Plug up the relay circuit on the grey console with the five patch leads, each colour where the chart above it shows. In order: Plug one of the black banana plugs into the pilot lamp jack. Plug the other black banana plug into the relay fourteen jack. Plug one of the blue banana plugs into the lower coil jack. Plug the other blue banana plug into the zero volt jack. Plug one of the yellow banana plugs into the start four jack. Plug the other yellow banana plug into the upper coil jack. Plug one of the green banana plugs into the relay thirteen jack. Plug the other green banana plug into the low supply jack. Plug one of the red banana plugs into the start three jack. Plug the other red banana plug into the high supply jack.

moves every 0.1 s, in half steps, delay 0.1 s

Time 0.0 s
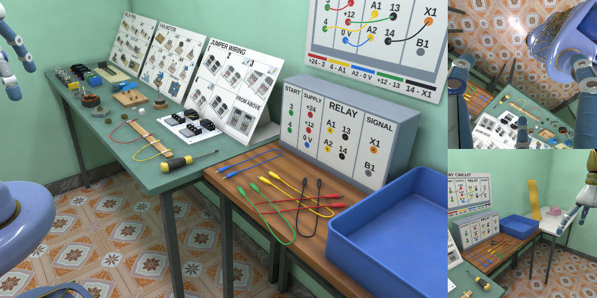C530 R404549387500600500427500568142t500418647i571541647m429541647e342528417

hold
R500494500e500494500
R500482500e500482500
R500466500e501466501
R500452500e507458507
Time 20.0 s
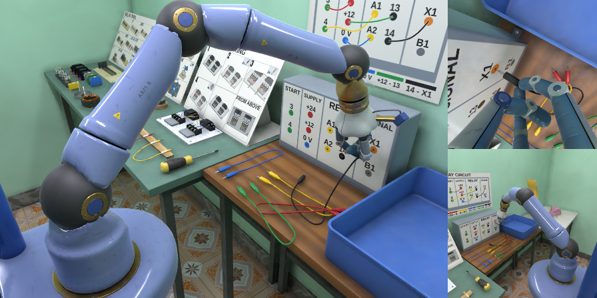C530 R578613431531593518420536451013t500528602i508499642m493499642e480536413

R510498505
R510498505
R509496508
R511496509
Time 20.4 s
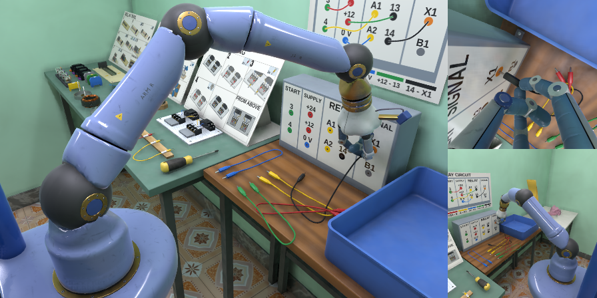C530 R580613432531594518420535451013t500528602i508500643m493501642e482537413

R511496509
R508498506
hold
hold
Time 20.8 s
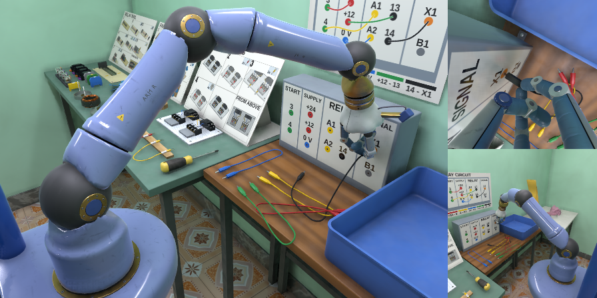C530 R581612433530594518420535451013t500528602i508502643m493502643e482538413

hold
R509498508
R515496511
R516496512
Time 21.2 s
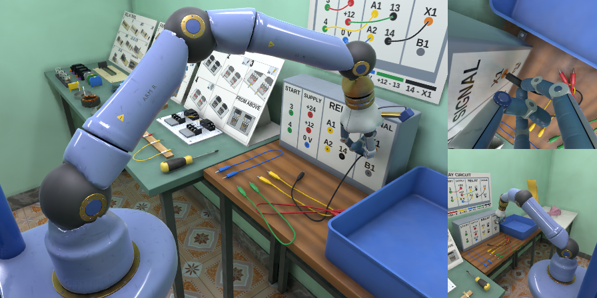C530 R581612434530594518420535451014t500528602i508503644m493504643e483539413

R518496514t500500498i483492488
R518496514i482490487m515489489
R518498514i483488487
Ri483489488m515489489
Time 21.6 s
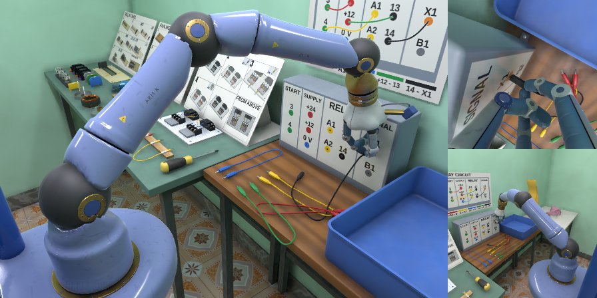C530 R583611435530594518420535451017t500528601i508507644m493508644e485541414

R511498509
Rt500500501
hold
hold
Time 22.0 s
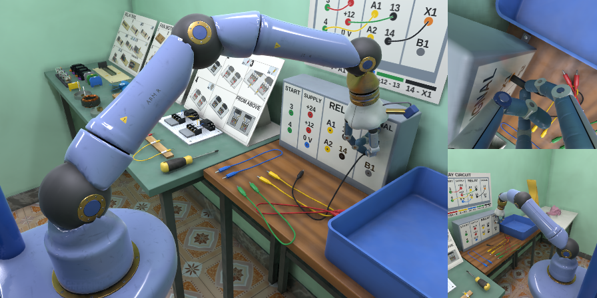C530 R584611435530594517420535451018t500528601i508509645m493509644e485541414

hold
hold
hold
R503502503
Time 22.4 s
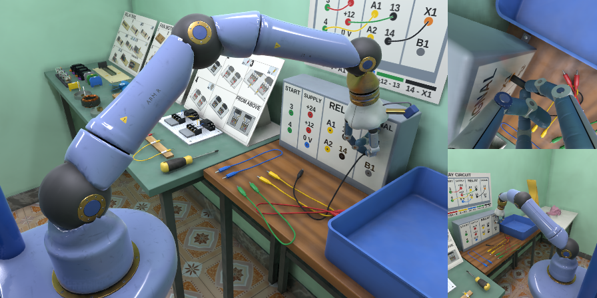C530 R584611435530594518420535451018t500528601i508509645m493509644e485541414

R496504498
R490506495
R490504495
R495502497
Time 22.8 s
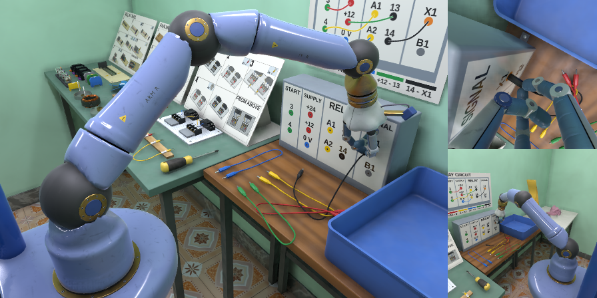C530 R582612434531593518420536451013t500528601i508502643m493502643e483539413

hold
hold
hold
hold
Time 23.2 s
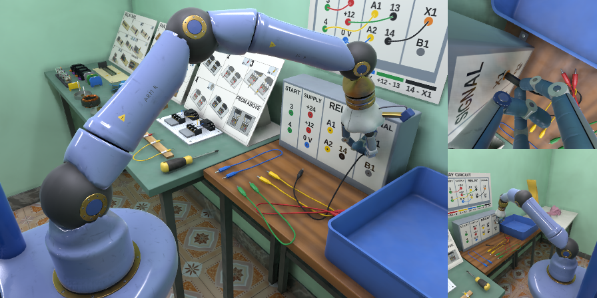C530 R582612434531593518421536451013t500528601i508500643m493500642e483539413

hold
R500498500
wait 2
Ri508505499m492505499
hold
Rt500500501
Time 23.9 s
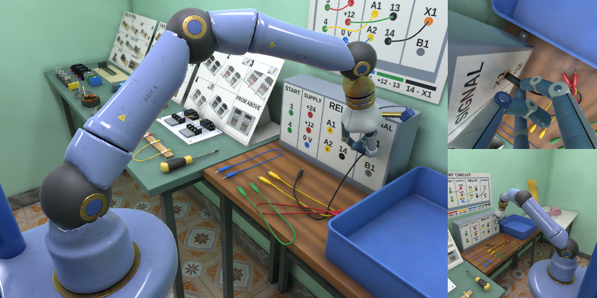C530 R582612434531593518421536451017t500528601i511502641m489503641e483539413

Ri511507503m489507503
Ri505505504m495505504
Ri502504504m498504504
Rt500500499i498502503
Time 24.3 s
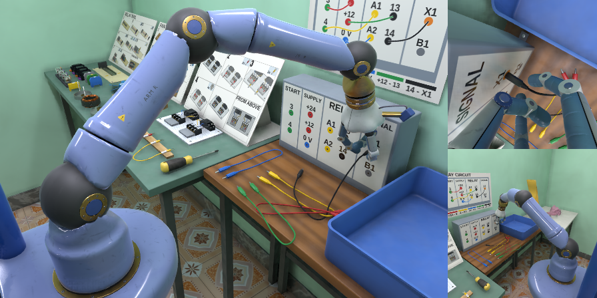C530 R582612434531593518421536451031t500528602i519509645m481509645e483539413

Rt500500498m502500502
hold
Rm501500501
hold
Rt500500501
R499496499t500500502
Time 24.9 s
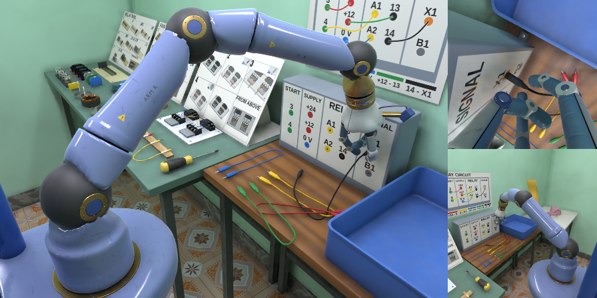C530 R582612434531593518421536451029t500528600i517509647m483509647e483539413

R493486498
R484474501503498500500
R461466513506494500500
R438464526507486499500
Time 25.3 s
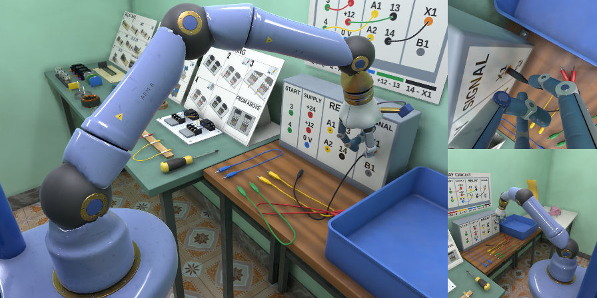C530 R578608435531593521422537450029t500528602i517509647m483509647e479534412

R424478538506476498500
R421498544506468495500
R425520548506464495500
R429536547505464493500
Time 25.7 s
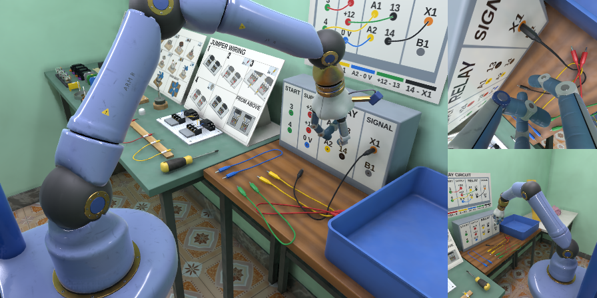C530 R561607444529591531435542437029t500528602i517509647m483509647e468525408

R437552543506466492500
R443564538506468492500
R453578531507474493500
R463590525506480495500
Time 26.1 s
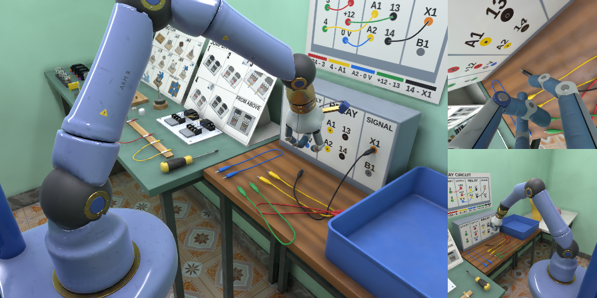C530 R549620454526587541454549426029t500528602i517509647m483509647e467523406

R476586516506488498500
R485576508
R494554502e525520510
R497534500503500500500e517514507
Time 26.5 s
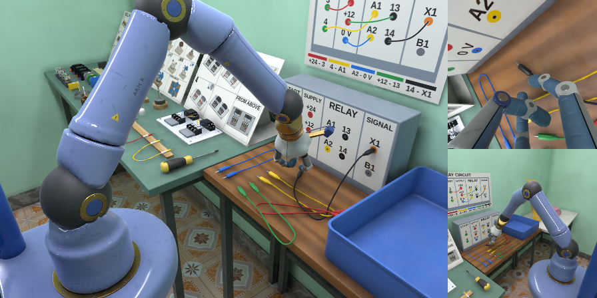C530 R546636456525586544459551424028t500528602i517509647m483509647e474528407

R500514500
hold
R500500500
hold
hold
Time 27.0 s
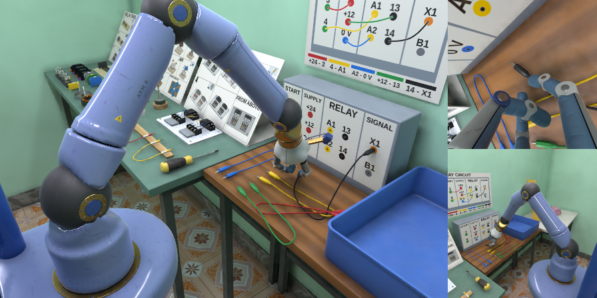C530 R546638456525586545459552425029t500528602i517509647m483509647e475529408

R506502500500498500500
R510506502500496500500
R514510504
R513512502500498500500
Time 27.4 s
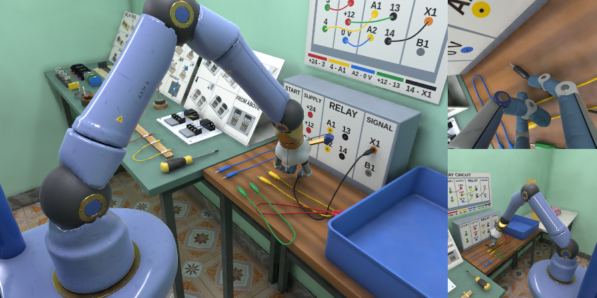C530 R547639456524586546460552424029t500528602i517509647m483509647e477530408

R511518506
R506520510
R502520509
R503516503
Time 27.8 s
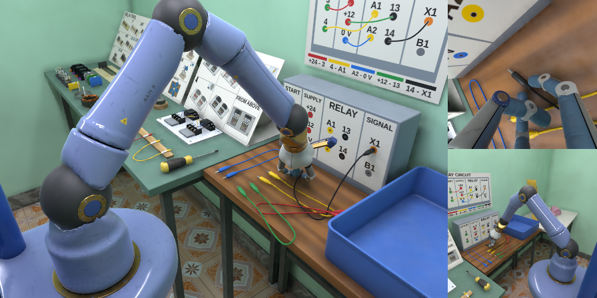C530 R549643458523586546461551424029t500528602i517509647m483509647e479533410

hold
R501506501i501502501m500502500
Ri502503502m501504501
Ri503505502m501506501
Ri491497500m510499500
Ri483492491m518493491
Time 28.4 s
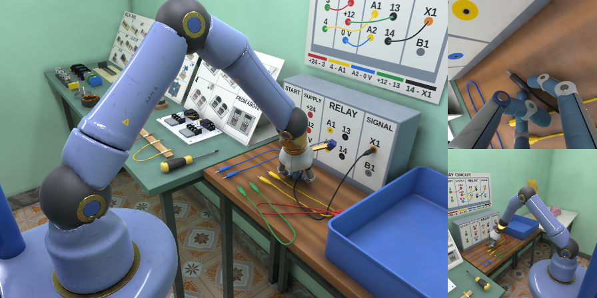C530 R549644458524586546461552424027t500528602i516508646m484508646e480534410

hold
R500502500i488494491m512495491
Ri490499494m510499494
Ri491501496
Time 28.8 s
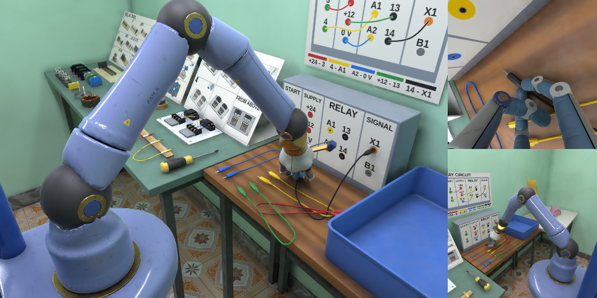C530 R549645458524586546461552424013t500528602i508501642m493502642e480534410

Rt500500499i490501496m509501496
Rt500500498i490500495
Rm508499496
hold
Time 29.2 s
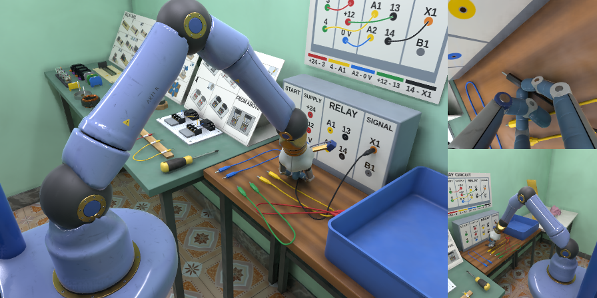C530 R549645458524586546461552424014t500528601i508503643m493504642e480534410

hold
Rt500500501i489496494m511494494
Rt500500502i484494490m514492491
Rm514493491
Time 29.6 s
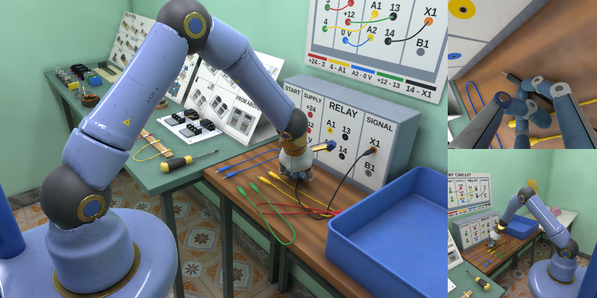C530 R549645458524586546461552424013t500528601i508501642m493502642e480534410

Ri484497490m514496491
Ri484499491m515498492
Rt500500498m515499492
hold
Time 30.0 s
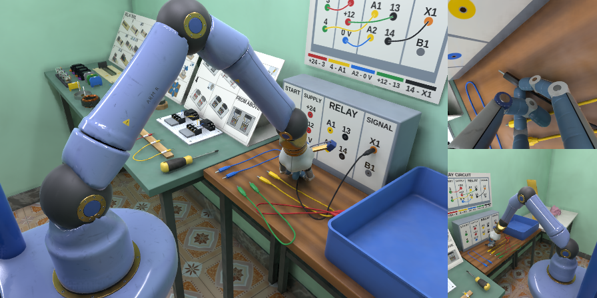C530 R549645458524586546461552424013t500528602i508499642m493500642e480534410

hold
hold
hold
R500488500
R500472500497500500500
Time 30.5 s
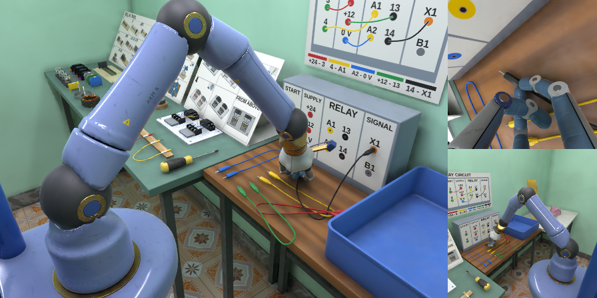C530 R549645458524586546461552424013t500528600i508499642m493500642e480533410

R500448494497502500500
R502430490496508501500
R504420480494520505500
R509422474493532507500
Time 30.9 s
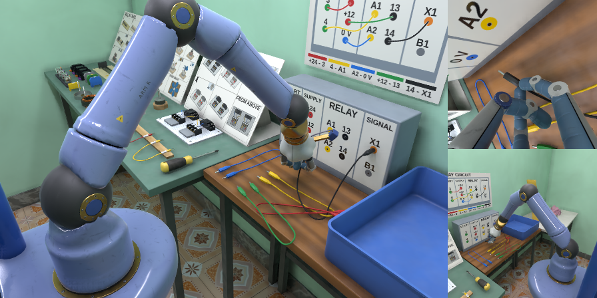C530 R549633456525587543457550424013t500528600i508499642m493500642e471528409

R516438464492544509500
R524460460492552512500
R533488465492554509500
R541510474493550507500
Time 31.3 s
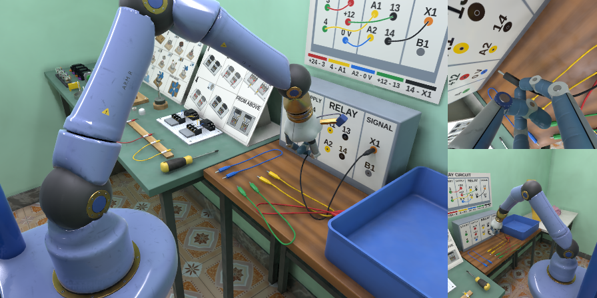C530 R553621449530590530431543441013t500528600i508499642m493500642e465527413

R549524491494534502500
R548532506493516498500
R535526512
R519516510
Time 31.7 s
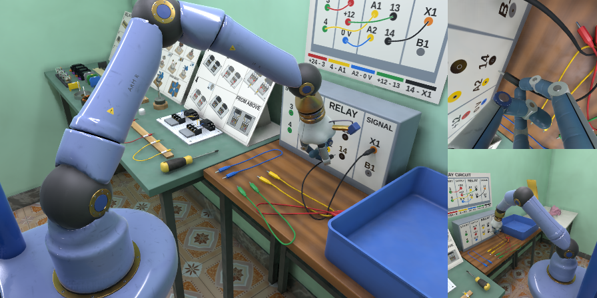C530 R563627447534592519420539454013t500528600i508499642m493500642e470536421

R510506505
hold
hold
hold
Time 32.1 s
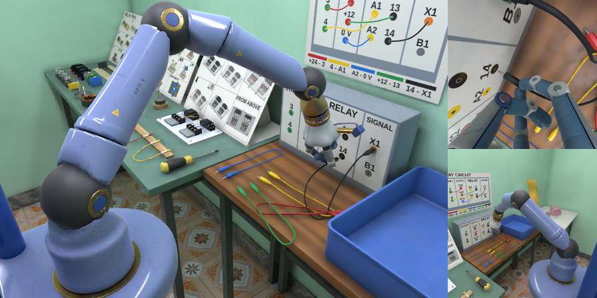C530 R565628448534592519420539454013t500528600i508499642m493500642e471537422

R501500501499500501500
R504502504
R507502507499498501500
R508498506
R507498505
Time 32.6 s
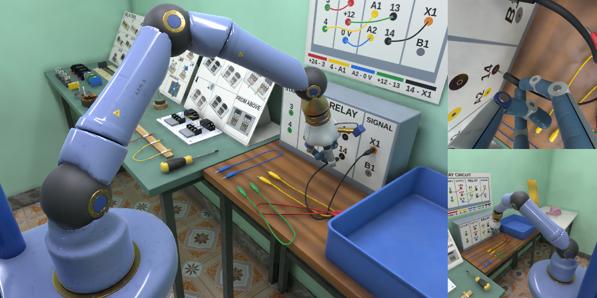C530 R566628449533593518420538453013t500528600i508499642m493500642e472538423

R508498506
R511498506
R511496506
R511496509
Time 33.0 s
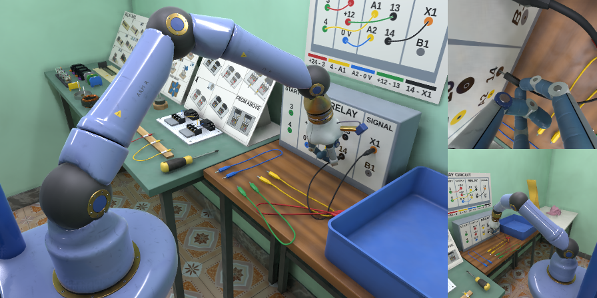C530 R567628450533593518420538453013t500528600i508501643m493502642e473540423

R511496509
hold
hold
hold
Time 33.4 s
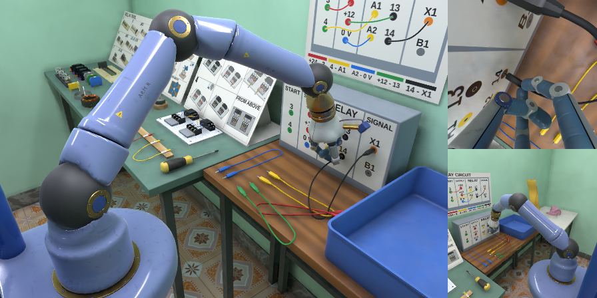C530 R568627451533593518420537453013t500528600i508502643m493503643e474541423

R508498506
R514496509
R516496512
R518496514
